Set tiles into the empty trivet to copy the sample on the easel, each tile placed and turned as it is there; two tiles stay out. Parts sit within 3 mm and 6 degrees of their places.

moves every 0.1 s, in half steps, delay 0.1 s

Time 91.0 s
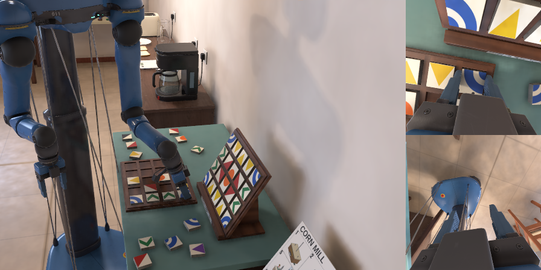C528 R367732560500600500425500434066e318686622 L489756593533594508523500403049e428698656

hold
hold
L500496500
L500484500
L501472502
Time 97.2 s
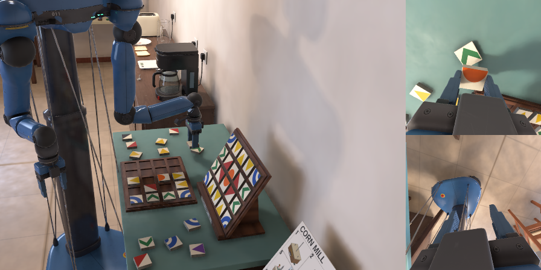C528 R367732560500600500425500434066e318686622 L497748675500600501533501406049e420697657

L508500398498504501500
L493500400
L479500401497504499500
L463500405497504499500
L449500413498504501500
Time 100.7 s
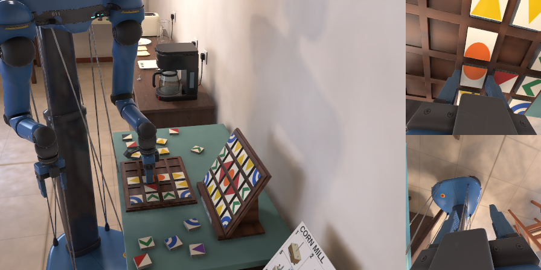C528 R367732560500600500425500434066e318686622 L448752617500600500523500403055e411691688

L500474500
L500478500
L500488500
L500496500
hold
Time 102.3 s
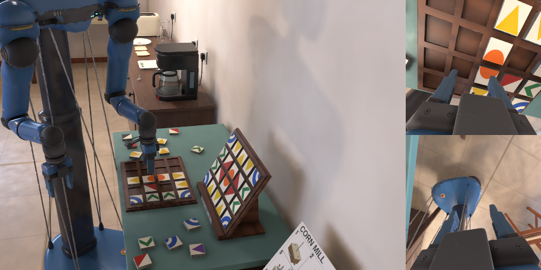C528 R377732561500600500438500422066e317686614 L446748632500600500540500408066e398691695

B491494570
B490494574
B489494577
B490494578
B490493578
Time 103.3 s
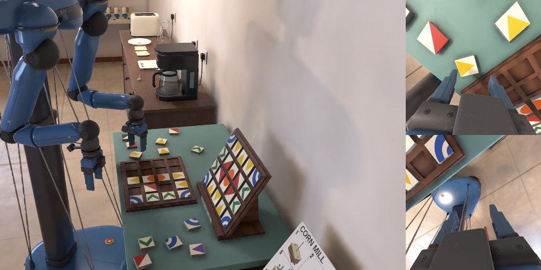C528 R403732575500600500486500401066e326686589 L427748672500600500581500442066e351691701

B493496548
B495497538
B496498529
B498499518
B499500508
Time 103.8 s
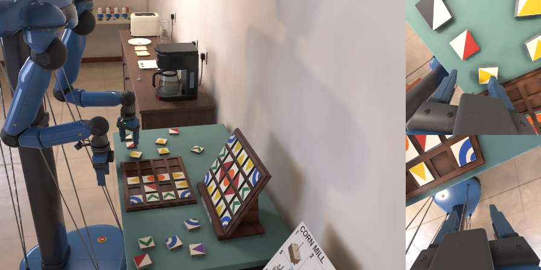C528 R409732582500600500502500400066e330686585 L418748681500600500589500455066e340691698

L501500502498500501500
hold
hold
hold
L500500506500512500500
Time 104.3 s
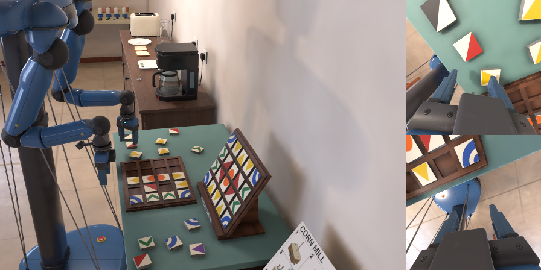C528 R409732582500600500502500400066e330686585 L418748681500600500589500455066e340691698

L502500516500526500500
L501500523500538500500
L500500528502548499500
L502500532502554499500
L504500533500556500500
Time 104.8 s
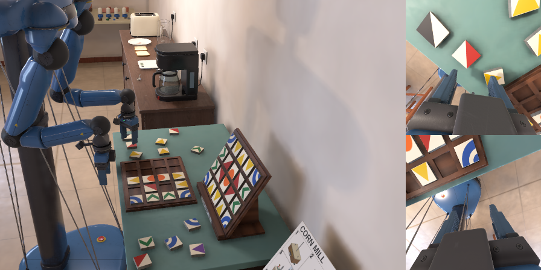C528 R409732582500600500502500400066e330686585 L418748688500600500566500425066e338691694

L503504531500556500500
L502510527500552500500
L501514523500540500500
L502512516500528500500
L501506508502514499500
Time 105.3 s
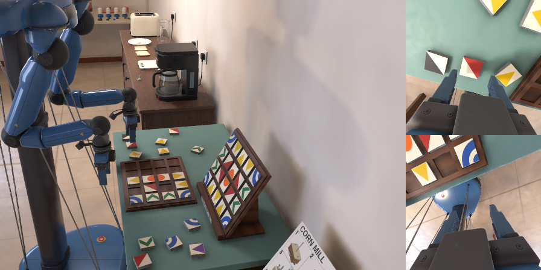C528 R409732582500600500502500400066e330686585 L419750694500600499532500405066e339691688

L499502503502504499500
hold
hold
L500516500
L500530500
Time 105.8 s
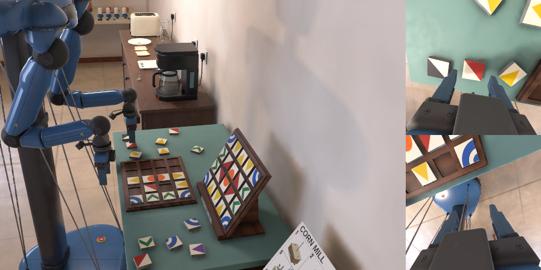C528 R409732582500600500502500400066e330686585 L419751695500600500528500404066e339691688

L500534500
L500532500
L500524500
L500514500500500500478
hold
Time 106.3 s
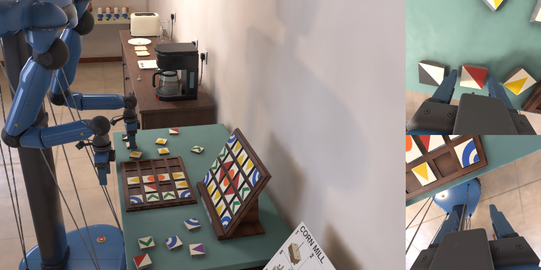C528 R409732582500600500502500400066e330686585 L419760695500600500528500404066e340692688

hold
L500500500
hold
hold
L500498500
L500484500
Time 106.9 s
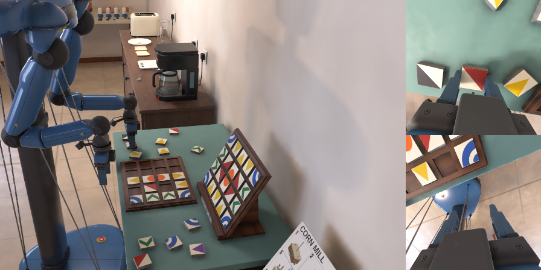C528 R409732582500600500502500400066e330686585 L419760695500600500528500404049e340692688

L502468499500502500490
L507460491500508500500
L515460479500516500500
L529464459500532500500
L545472439498548501500
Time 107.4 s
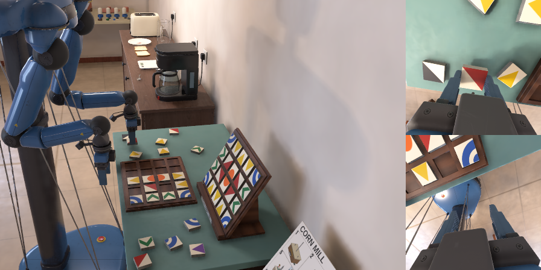C528 R409732582500600500502500400066e330686585 L421751692500600501518500402049e342693692

L555482427498560501500
L559492421498564501500
L560498417500566500500
L560498417500568500500
L560498417498566501500
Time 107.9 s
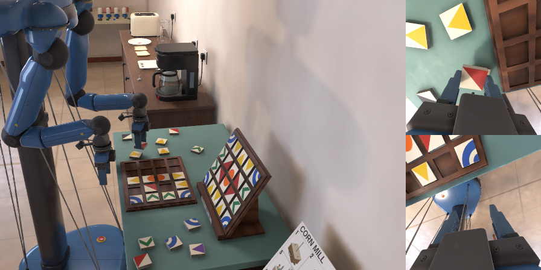C528 R410732582500600500502500400066e330686585 L438748668500600501455501411049e363697694

L561500418498566501500
L561500418498566501500
L559502419497566499500
L556506423497562499500
L552510430499556498500
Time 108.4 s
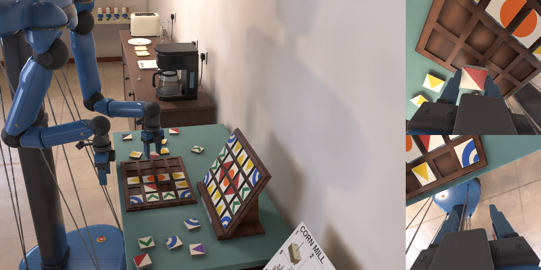C528 R409732582500600500502500400066e330686584 L453749648500600500414500449049e385697684

L539510446500544500500
L526508462500530500500
L512504482497516499500
L505500496
L501498502500500500500
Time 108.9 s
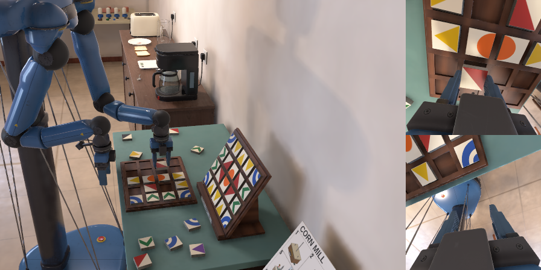C528 R410733582500600500502500400066e330686585 L461751637500600500402500478049e392695679

L498498501
L497502499
L499510498
L497518499
L498520501
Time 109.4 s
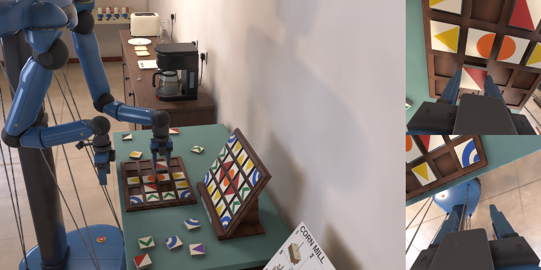C528 R409733582500600500502500400066e330686585 L460752637500600500402500478049e392695679

L498520501
L500514500
L500510500
L500506500
L500504500500500500510
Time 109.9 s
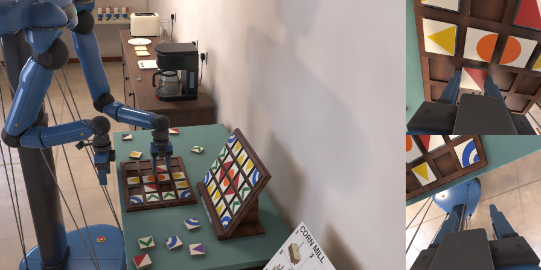C528 R409732582500600500502500400066e330686585 L460757637500600500403500478049e392695679

L500502500500500500506
hold
hold
hold
hold
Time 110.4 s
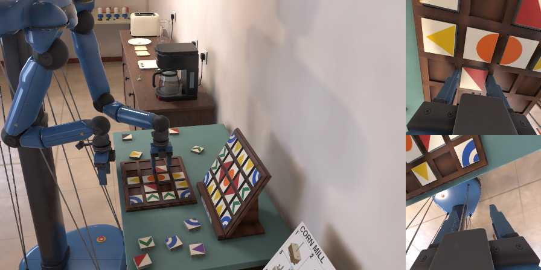C528 R409733582500600500502500400066e330686585 L460757637500600500403500478055e392695679

L500496500
L500484500
L499472503
L489468511500504500500
L478470521500508500511
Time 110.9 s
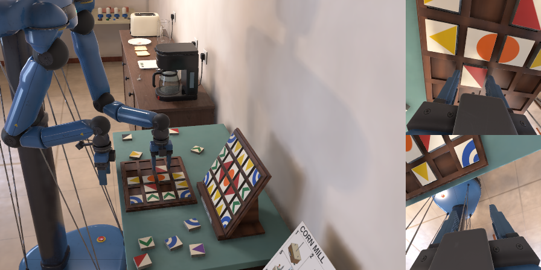C528 R409732582500600500502500400066e330686585 L460753637500600500402500478055e391695680

L461474539500514500500
L448482555500520500500
L439490564500524500500
L434496568500524500500
L433500569500526500500
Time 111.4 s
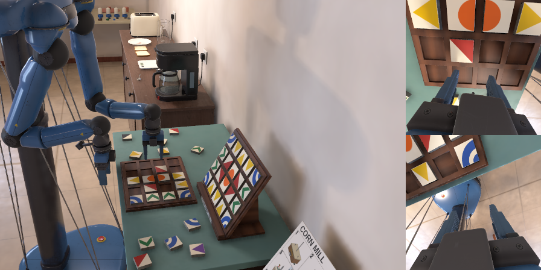C528 R409732582500600500502500400066e330686585 L447748651500600500400500495066e375698690

L433504569501526502500
L437508565503524501500
L443512559502522499500
L454512546500516500500
L469510531500512500500
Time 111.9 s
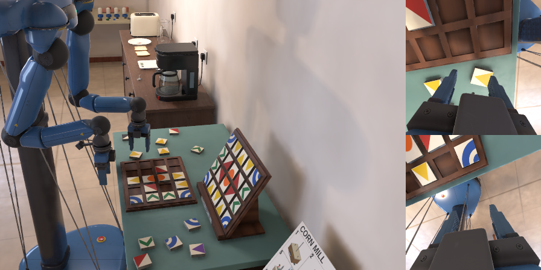C528 R409732582500600500502500400066e330686585 L430750668500600500402500518066e354696698

L484506515
hold
hold
L500500500
L501504502
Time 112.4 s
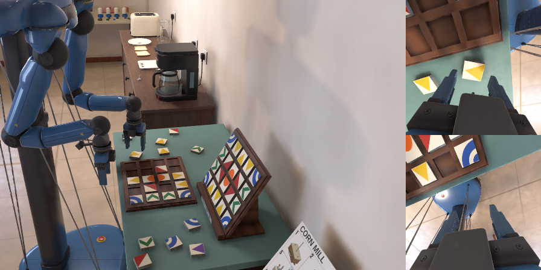C528 R409733582500600500502500400066e330686585 L427751671500600500402500521066e352695699

L499516503
L501530502501502502500
L501536502
L500532500
L500524500
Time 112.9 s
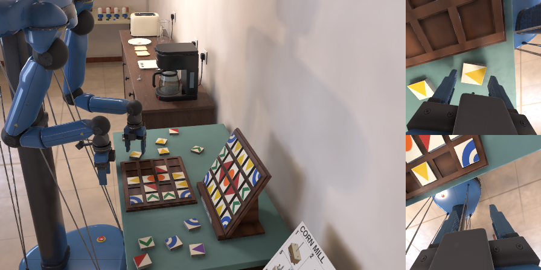C528 R409732582500600500502500400066e330686585 L427758672499600500403499522066e352695698

L500514500
hold
L500500500
L500500500500500500478
hold
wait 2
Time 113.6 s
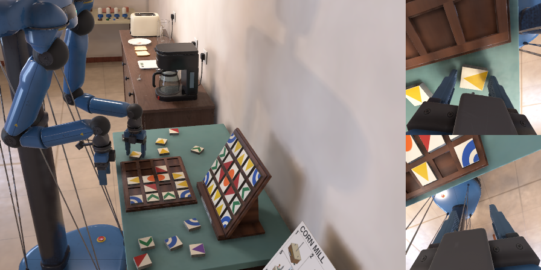C528 R409732582500600500502500400066e330686585 L427760672499600500403499522066e353695698

hold
hold
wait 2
L500498500
L500484500500500500490
L499468498
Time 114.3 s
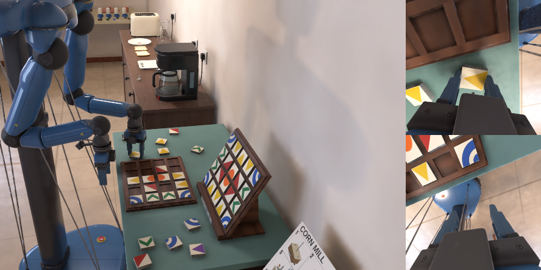C528 R409732582500600500502500400066e330686585 L427759672499600500403499522049e352695698

L501462491499496498500
L500462478500492500500
L500466457500488500500
L503470437500482500500
L503480424498476501500
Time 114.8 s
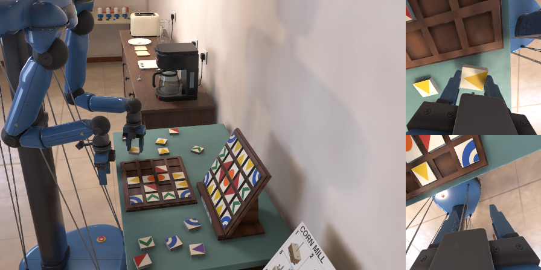C528 R409732582500600500502500400066e330686585 L427750665500600501401500515049e357696699

L501490416498474501500
L502496411500474500500
L502500411500474500500
L502508418498474501500
L503512424498476501500
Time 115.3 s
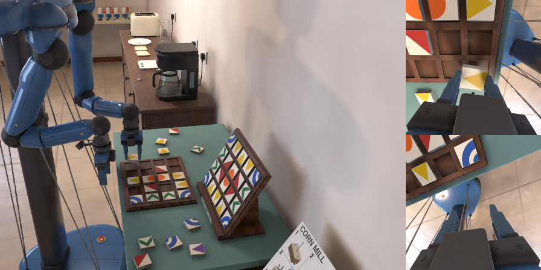C528 R409732582500600500502500400066e330686585 L428748641500600501400500490049e370698694

L503512441498482501500
L502510461498488501500
L501506480498492501500
hold
L500498500500500500500
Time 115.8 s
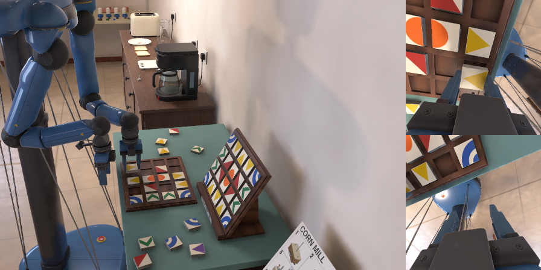C528 R409732582500600500502500400066e330686585 L428751630500600500403500477049e375698689

hold
L500502500
L498510501
L496518501
L498520501
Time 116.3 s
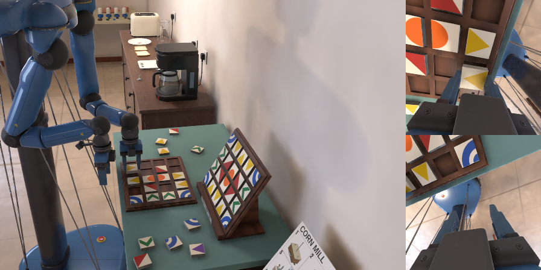C528 R409732582500600500502500400066e330686585 L428753630500600500403500478049e374698689

L500518500
L500514500
L500510500
L500506500
L500504500500502500510
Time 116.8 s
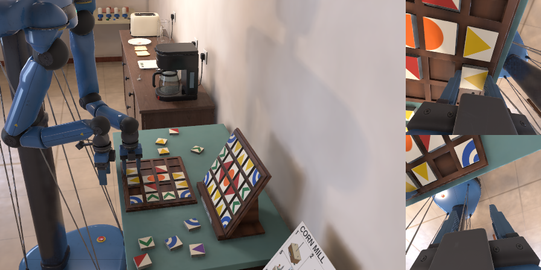C528 R409732582500600500502500400066e330686585 L428757630500600500403500478049e374698689

L500502500500502500506
hold
hold
L500496500
L500484500
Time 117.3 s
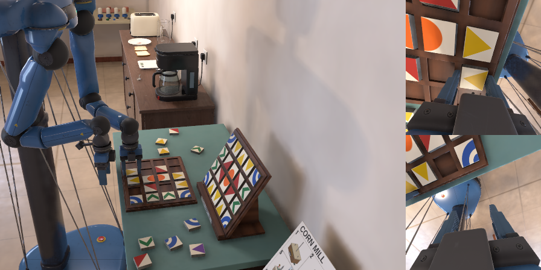C528 R409732582500600500502500400066e330686585 L428757630500600500402500478055e374698689

L499472503
L503468514500502500500
L512470530500504500511
L520474550500508500500
L525482570500512500500
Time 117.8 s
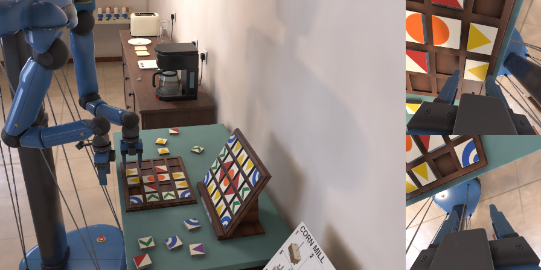C528 R409733582500600500502500400066e330686585 L430749636500600500402500482055e372698691

L528490583502514499500
L532496588502514499500
L534498592500516500500
L534500592500516500500
L534502592502516499500
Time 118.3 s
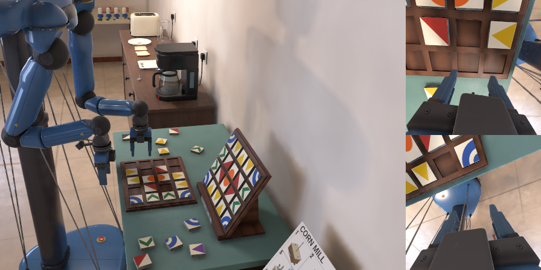C528 R409732582500600500502500400066e330686585 L439748661499600499400499496066e367698694

L533500590502516499500
L533500590502514499500
L536500591501514497500
L536502591501516497500
L533504590502516499500
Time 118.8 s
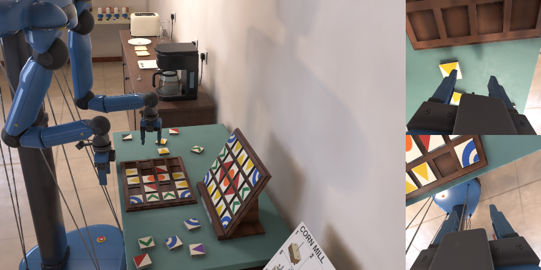C528 R409732582500600500502500400066e330686585 L448748685500600499401500511066e369698691

L532508588502514499500
L529512581502514499500
L524512561502510499500
L517508543502506499500
L509504522502504499500
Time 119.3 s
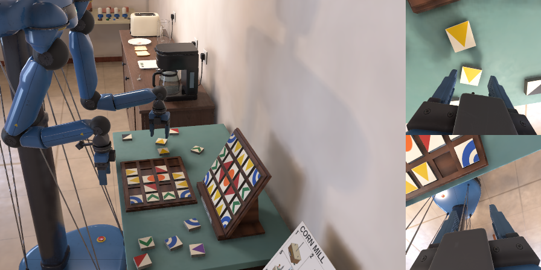C528 R409732582500600500502500400066e330686585 L455751704500600499402500521066e376698692

L503502507
hold
hold
L502516499502500499500
L502532499
